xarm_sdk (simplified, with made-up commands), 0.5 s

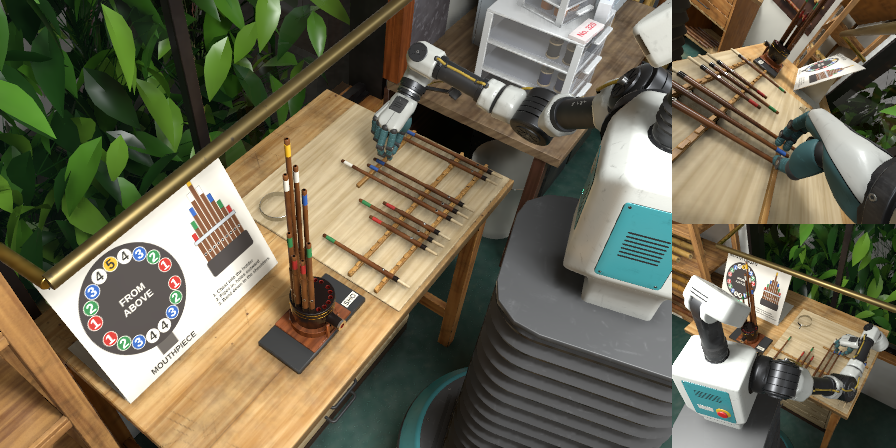R 487 -356 67, 6 22 -97, 26 94 23, 13, tips 15 33 125, 23 61 125, 6 61 125, -10 40 66, -21 39 60. Base. Camera 176 750 1136, 25 -60 -76, -92 -38 0
arm.set_servo_cartesian([487.4, -356.1, 67.4, 167.0, -0.1, 164.6])
arm.set_gripper_position(117)
arm.move_thumb(15.2, 32.6, 124.6)
arm.move_index(23.5, 60.7, 125.1)
arm.move_middle(6.0, 60.9, 124.9)
arm.move_ring(-9.8, 39.8, 65.8)
arm.move_little(-21.4, 39.2, 59.8)
base.move(0.0, 0.0, 0.0)

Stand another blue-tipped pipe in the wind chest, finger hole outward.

arm.set_servo_cartesian([487.2, -351.5, 32.7, 166.6, 0.3, 164.6])
arm.set_gripper_position(116)
arm.move_thumb(15.2, 32.8, 124.5)
arm.move_ring(-9.9, 39.7, 65.8)
arm.move_little(-21.2, 39.2, 59.9)
base.move(0.0, -0.1, 0.0)
